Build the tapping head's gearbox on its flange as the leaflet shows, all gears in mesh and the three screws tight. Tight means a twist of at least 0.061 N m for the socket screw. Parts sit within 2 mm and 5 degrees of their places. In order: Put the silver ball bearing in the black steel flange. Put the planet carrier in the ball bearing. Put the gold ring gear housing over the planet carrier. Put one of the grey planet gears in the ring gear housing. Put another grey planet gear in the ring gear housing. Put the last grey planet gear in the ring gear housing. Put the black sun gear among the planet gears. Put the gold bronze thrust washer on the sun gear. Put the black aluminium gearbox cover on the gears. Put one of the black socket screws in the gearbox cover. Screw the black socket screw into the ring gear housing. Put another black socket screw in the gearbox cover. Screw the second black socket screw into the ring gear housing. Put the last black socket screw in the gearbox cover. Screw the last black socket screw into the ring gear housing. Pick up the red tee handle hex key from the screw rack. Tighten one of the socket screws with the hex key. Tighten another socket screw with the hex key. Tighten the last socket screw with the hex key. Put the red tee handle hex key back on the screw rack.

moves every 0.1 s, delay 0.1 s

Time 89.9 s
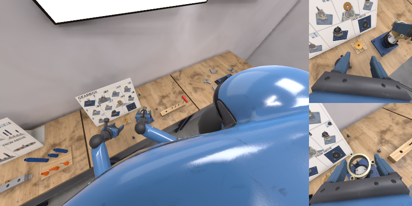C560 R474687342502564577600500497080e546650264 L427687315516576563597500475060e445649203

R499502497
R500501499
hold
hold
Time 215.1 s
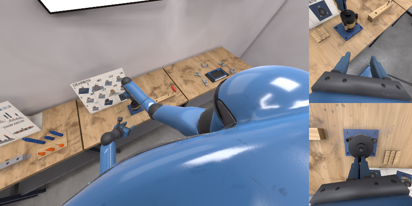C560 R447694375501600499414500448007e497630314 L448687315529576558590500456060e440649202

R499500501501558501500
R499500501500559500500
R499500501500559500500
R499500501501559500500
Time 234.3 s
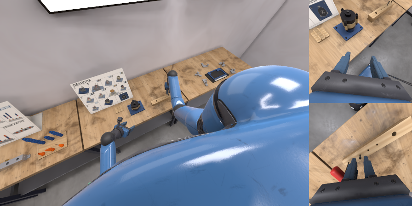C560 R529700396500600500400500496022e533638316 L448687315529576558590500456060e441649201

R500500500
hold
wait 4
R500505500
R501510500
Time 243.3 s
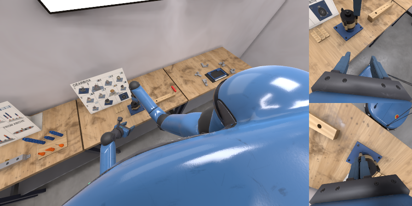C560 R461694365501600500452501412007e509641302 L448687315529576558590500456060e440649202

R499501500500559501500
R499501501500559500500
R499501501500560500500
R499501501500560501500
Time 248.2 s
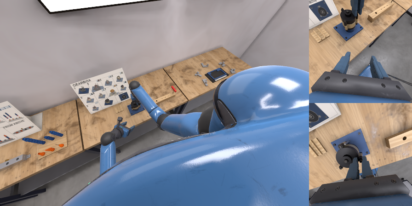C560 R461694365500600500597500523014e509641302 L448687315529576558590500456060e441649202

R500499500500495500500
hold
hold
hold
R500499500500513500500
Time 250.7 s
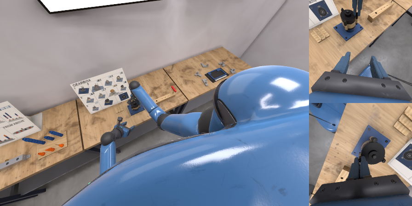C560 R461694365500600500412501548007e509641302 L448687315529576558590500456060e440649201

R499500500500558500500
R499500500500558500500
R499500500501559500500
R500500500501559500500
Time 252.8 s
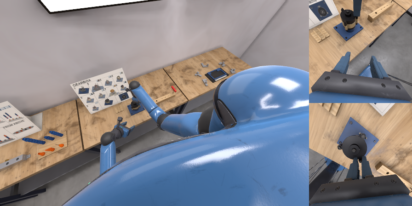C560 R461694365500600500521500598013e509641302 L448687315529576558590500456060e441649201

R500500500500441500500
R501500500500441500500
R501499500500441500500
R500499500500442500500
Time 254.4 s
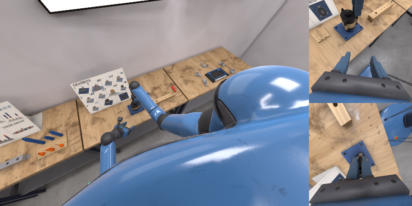C560 R461694365500600500513500401013e509641302 L448687315529576558590500456060e441649202

R500500500500441500500
R500499500500441501500
R500499500500441501500
R501500500500441500500
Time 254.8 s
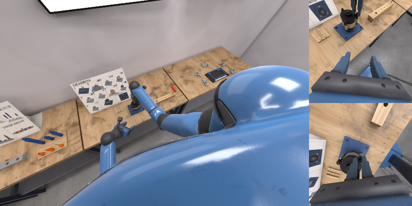C560 R461694365500600500591500458013e509641302 L448687315529576558590500456060e441649202

R500500500500441500500
R500500499500455500487
R500500499500479500500
hold
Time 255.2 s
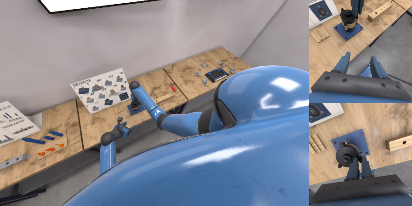C560 R461694365500600500595500532013e509641302 L448687315529576558590500456060e441649202

hold
hold
hold
hold
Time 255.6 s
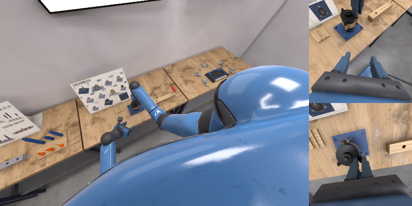C560 R461694365500600500591500541008e509641302 L448687315529576558590500456060e441649202

hold
R500499500501513500500
R500500500501537500500
R500500500500553500500
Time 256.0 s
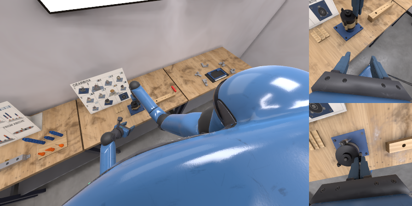C560 R461694365500600500594500534007e509641302 L448687315529576558590500456060e440649201

R500500500500558500500
R499500500500559500500
R499500500500559500500
R499500500500558500500
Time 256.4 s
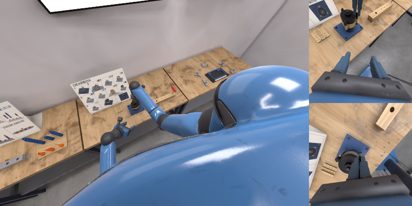C560 R461694365500600500587500451007e509641302 L448687315529576558590500456060e440649202

R500499500500558500500
R500499500500559500500
R500500500500559500500
R499500500500559500500
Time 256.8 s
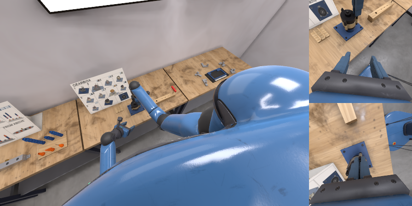C560 R461694365500600500517500401007e509641302 L448687315529576558590500456060e441649201

R499500500500559500500
R499500500501558500500
R499500500501558500500
R500500500500558500500
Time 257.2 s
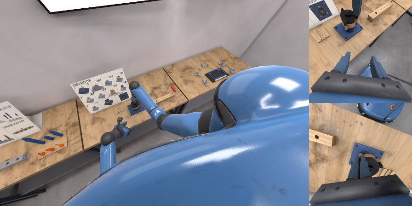C560 R461694365501600500433500425007e509641302 L448687315529576558590500456060e440649202

R500500500500559501500
R500500500500559501500
R499500500500559500500
R499500500500559500500
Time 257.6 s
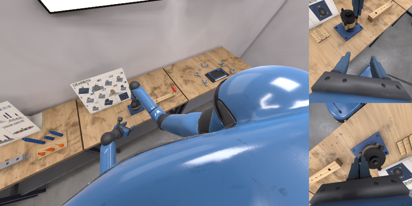C560 R461694365500600500400500505007e509641302 L448687315529576558590500456060e441649202

R499500500500558500500
R500500500500558500500
R500499500500559500500
R500499500500559500500
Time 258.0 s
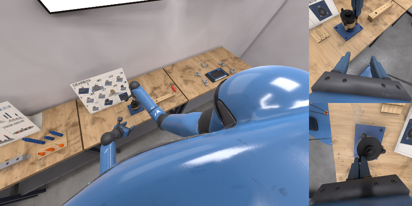C560 R461694365500600499442501581007e509641302 L448687315529576558590500456060e440649202

R500500500501559500500
R500500500501559500500
R499500500500558500500
R499500500500545500500
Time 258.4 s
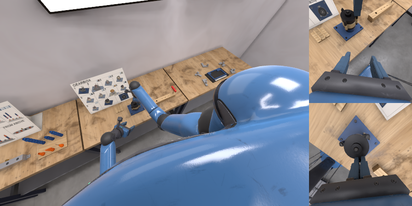C560 R461694365500600500527500596007e509641302 L448687315529576558590500456060e440649202

R500500500500522500500
hold
hold
R500499500500499500510
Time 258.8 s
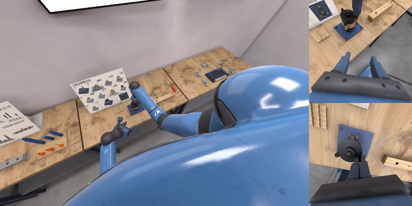C560 R461694365500600500564500577007e509641302 L448687315529576558590500456060e440649202

R500499500500500500506
R499499500500500500500
hold
R500500500500496500500
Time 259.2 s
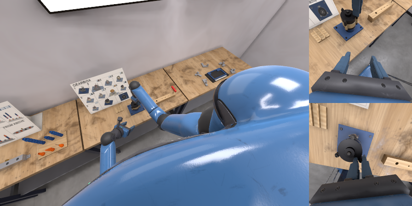C560 R461694365500600500564500577013e509641302 L448687315529576558590500456060e441649201

R501500500500475500500
R501500500500453500500
R500500500500443500500
R500500499500442500500
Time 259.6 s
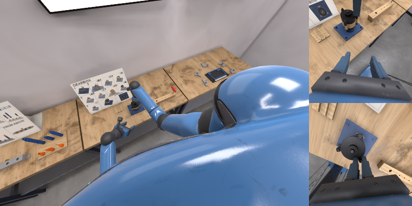C560 R461694365500600500531500595013e509641302 L448687315529576558590500456060e441649202

R500500499500441500500
R500500500500441500500
R500500500500441500500
R500499500500442500500
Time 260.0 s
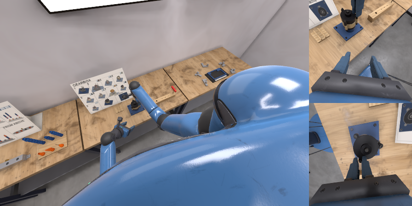C560 R461694365500600500445500584013e509641302 L448687315529576558590500456060e441649202

R500499500500442500500
R500500500500441500500
R500500500500441500500
R501500500500441500500
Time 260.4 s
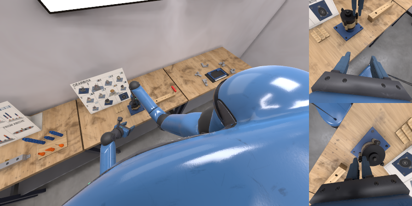C560 R461694365500600500400500510013e509641302 L448687315529576558590500456060e441649202

R501500500500441500500
R500500500500442499500
R500499500500442499500
R500499500500441500500
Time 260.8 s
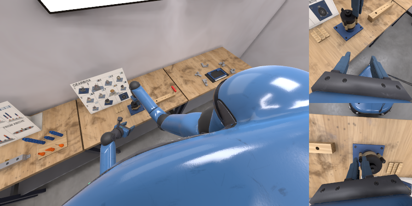C560 R461694365500600500430500428013e509641302 L448687315529576558590500456060e440649202

R500500500500441500500
R500500499500442500500
R500500499500441500500
R500500500500441500500
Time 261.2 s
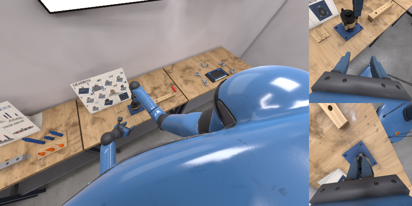C560 R461694365500600500512500401013e509641302 L448687315529576558590500456060e441649202

R500499500500442500500
R500499500500441500500
R500500500500441500500
R500500500500442500500
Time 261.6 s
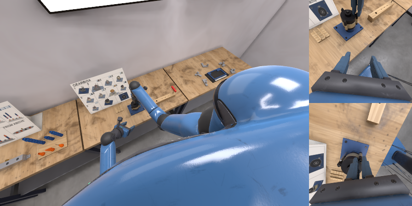C560 R461694365500600500585500448013e509641302 L448687315529576558590500456060e441649202

R500500500500442500500
R500500500500445500487
R500499500500466500500
R500499500500488500500
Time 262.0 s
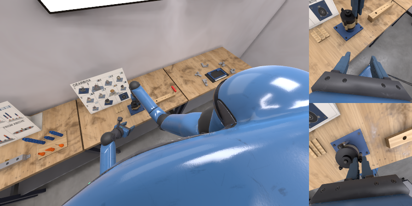C560 R461694365500600500595500532013e509641302 L448687315529576558590500456060e441649202

hold
hold
hold
R500500500500504500500
R500500500500525500500
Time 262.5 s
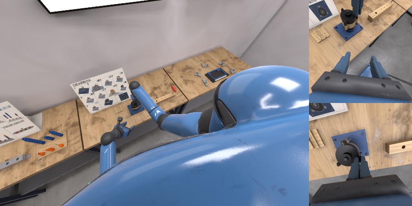C560 R461694365500600500591500542007e509641302 L448687315529576558590500456060e440649202

R500500500500547500500
R500500500500557500500
R500500500500559500500
R499500500500559500500
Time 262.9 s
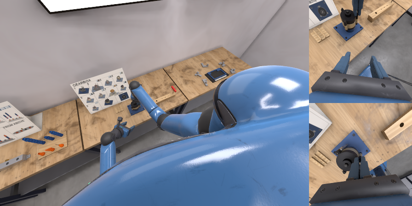C560 R461694365500600500599500483007e509641302 L448687315529576558590500456060e440649202

R499500500500559500500
R499500500500558500500
R499500500500558500500
R499500500500559500500
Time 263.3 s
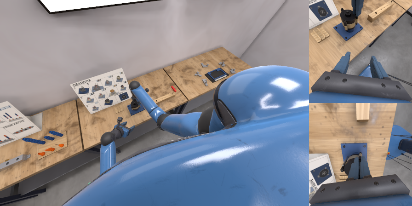C560 R461694365500600500549500413007e509641302 L448687315529576558590500456060e440649202

R499500500500559500500
R499500500500558500500
R499500500500558500500
R499500500500559500500
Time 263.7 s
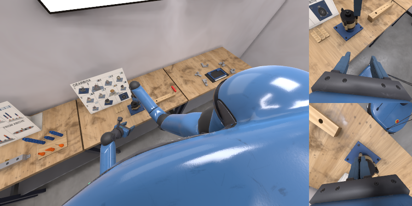C560 R461694365500600500462500407007e509641302 L448687315529576558590500456060e440649202

R499500500500559500500
R499500501501559500500
R499500501501558500500
R499500501500558500500
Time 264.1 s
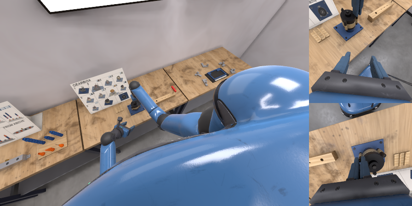C560 R461694365500600500404500472007e509641302 L448687315529576558590500456060e440649202

R499500500500559500500
R500500500500559500500
R500500500501559500500
R500500500501559500500
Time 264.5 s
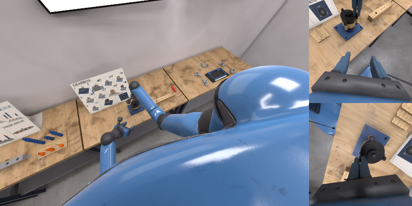C560 R461694365501600499412501548007e509641302 L448687315529576558590500456060e440649202

R500500500500558500500
R500500500500558501500
R500500500500559500500
R500500500500559500500
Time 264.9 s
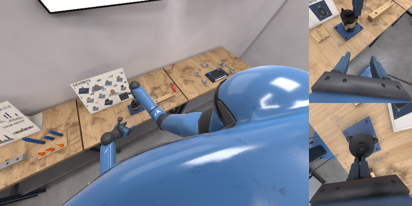C560 R461694365500600500494500600007e509641302 L448687315529576558590500456060e441649202

R500500500500555500500
R500500500500534500500
hold
hold
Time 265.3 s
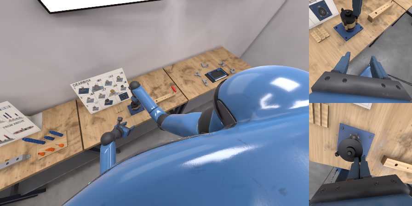C560 R461694365499600500563501578007e509641302 L448687315529576558590500456060e440649202

R500500500500500500500
R500500500500500500510
R500500500500500500506
hold
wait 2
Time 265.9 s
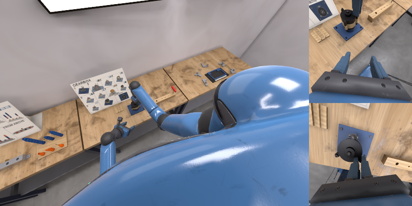C560 R461694365499600500564501577013e509641302 L448687315529576558590500456060e441649202

hold
R500500500500496500500
R500500500500475500500
R500499500500453500500
R500499499500444500500
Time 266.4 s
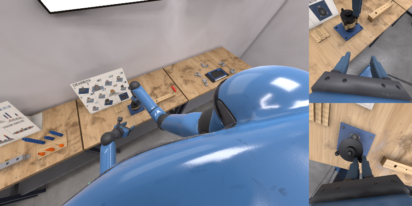C560 R461695365500600500550501587013e509641302 L448687315529576558590500456060e441649202

R500500499500442500500
R500500500500441500500
R500500500500441500500
R500500500500441500500
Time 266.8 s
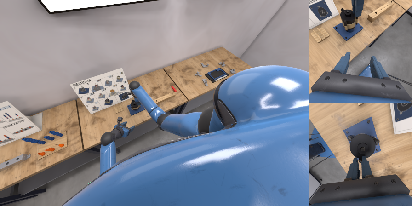C560 R461695365500600500466501594013e509641302 L448687315529576558590500456060e441649202

R500500500500441500500
R500499500500442500500
R500499500500442500500
R500500500500441500500
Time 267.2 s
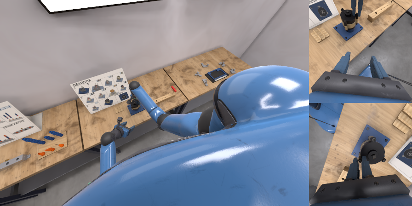C560 R461694365500600500405500532013e509641302 L448687315529576558590500456060e441649202

R500500500500441500500
R501500500500441500500
R501499500500441500500
R500499500500442500500
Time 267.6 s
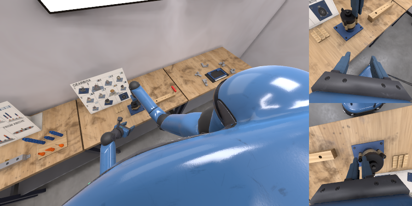C560 R461695365500600500416500445013e509641302 L448687315529576558590500456060e441649202

R500500500500442500500
R500500500500441500500
R500500499500441500500
R500500499500442500500
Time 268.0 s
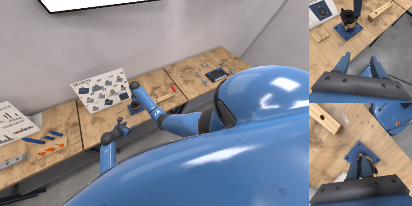C560 R461694365500600500479500402013e509641302 L448687315529576558590500456060e441649202

R500499500500441500500
R500499500500441500500
R500500500500442500500
R500500500500441500500
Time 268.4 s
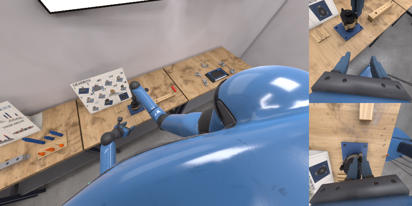C560 R461694365500600500572500430013e509641302 L448687315529576558590500456060e441649202

R500499500501441500500
R500500500501441500500
R500500500500446500487
R500499500500467500500
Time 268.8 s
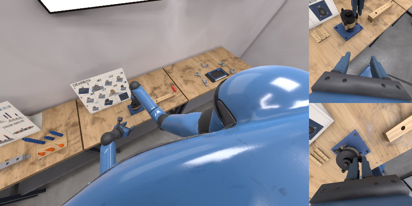C560 R461694365500600500600500501013e510641302 L448687315529576558590500456060e441649201

R500499500500488500500
hold
hold
hold
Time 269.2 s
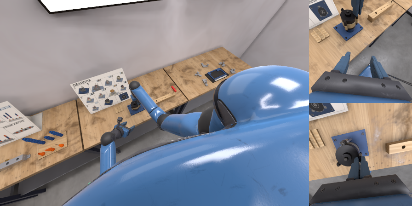C560 R461694365500600500591500542007e509641302 L448687315529576558590500456060e441649202

R500500500500504500500
R500500500500525500500
R500500499500547500500
R500500499500557500500
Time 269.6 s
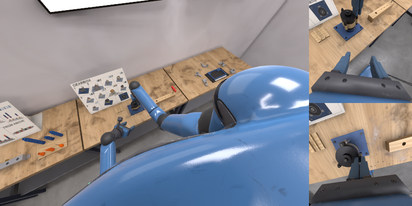C560 R461694365500600500597500526006e509641302 L448687315529576558590500456060e440649202

R500500499500559500500
R499500499500559500500
R499500500500558500500
R499500500500558500500
